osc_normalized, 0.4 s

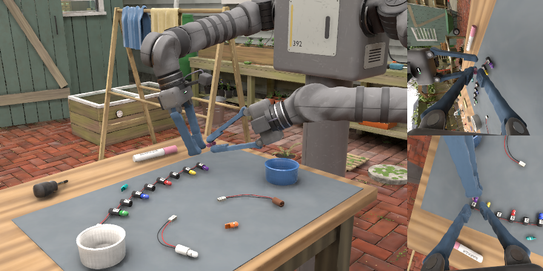R 565 16 61, -19 26 -95, 84 55 -2, 22. L 543 62 77, 52 -74 -44, -12 45 -89, 8. Camera 1171 809 413, -59 -74 -31, -78 63 -2

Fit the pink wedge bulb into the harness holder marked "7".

[0.004, -0.029, -0.028, -0.151, -0.049, -0.230, 0.65, 0.231, 0.070, -0.049, -0.294, 0.487, 0.096, 1.00]
